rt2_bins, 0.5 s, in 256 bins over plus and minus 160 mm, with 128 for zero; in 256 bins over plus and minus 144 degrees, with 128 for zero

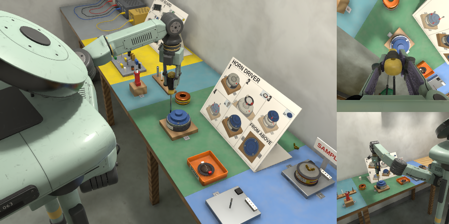R 705 217 235, 0 0 -100, 48 -88 0, 31. Base. Camera -5 -594 924, 51 60 -62, 76 -65 0

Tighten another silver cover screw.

0 128 130 128 128 128 185 254 128 128 128
